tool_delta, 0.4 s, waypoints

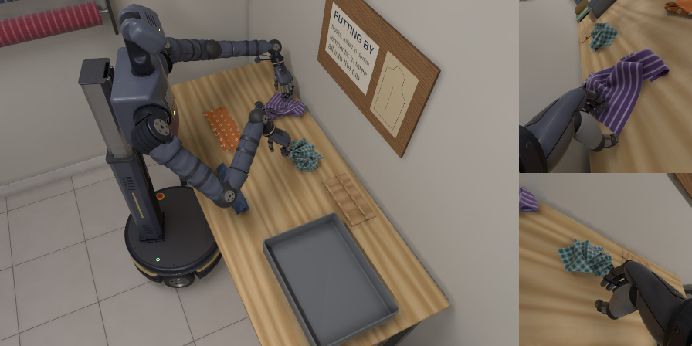R 89 1293 1119, -10 99 -1, 99 10 12, 26, tips 15 26 125, 21 68 125, 4 67 125, -13 68 122, -28 69 109. L 119 1392 1580, -1 100 0, -48 0 88, 54, tips 15 -12 124, 21 -83 126, 4 -80 126, -12 -81 122, -28 -85 110. Base. Camera 1414, 1 79 61, 100 -1 0

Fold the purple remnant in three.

R500500500500500500501t500500500i500500500m500500500r500500500l500500500 L500481501500500500506t500503500i500498500m500496500r500496500l501498500 B500500500
